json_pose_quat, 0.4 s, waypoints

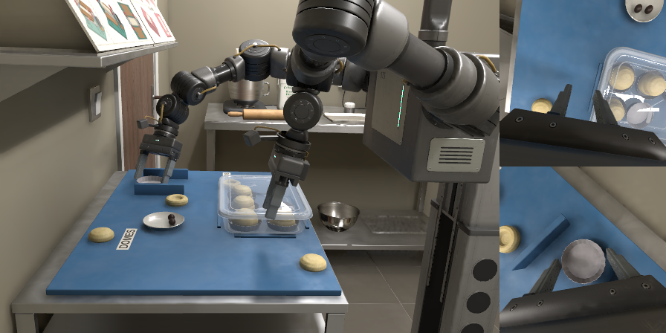R 729 -159 31, 26 41 -88, 85 -53 0, 85. L 432 212 94, 26 0 -97, 0 -100 0, 40. Base. Camera 531 1061 430, -6 -96 -28, -100 5 4
{"right": {"position": [0.729, -0.159, 0.031], "rotation": [0.121, -0.846, -0.471, -0.218], "gripper": 0.085}, "left": {"position": [0.432, 0.212, 0.094], "rotation": [0.000, -0.991, -0.002, -0.131], "gripper": 0.040}, "base": [0.000, 0.000, 0.000]}

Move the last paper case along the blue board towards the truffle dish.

{"right": {"position": [0.728, -0.160, 0.031], "gripper": 0.081}}
